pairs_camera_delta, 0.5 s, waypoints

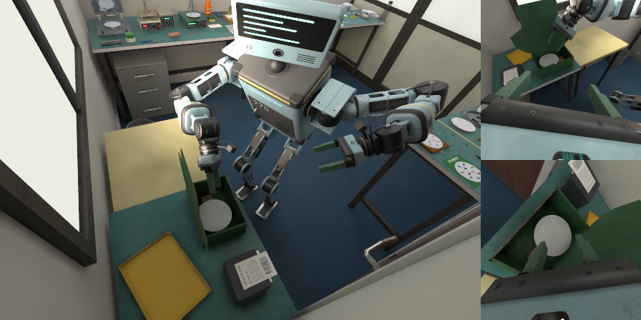R -90 96 808, 12 98 15, -17 17 -97, 56. L 262 -5 752, -91 28 29, 11 -53 84, 110. Base. Camera 828, 9 -65 -75

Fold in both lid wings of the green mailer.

R: position x=-1 y=-6 z=+2 rotation rx=+0.6 ry=+3.0 rz=+0.5 | L: position x=+0 y=+0 z=+0 | base forward=+0 left=+0 turn_left=+0.0
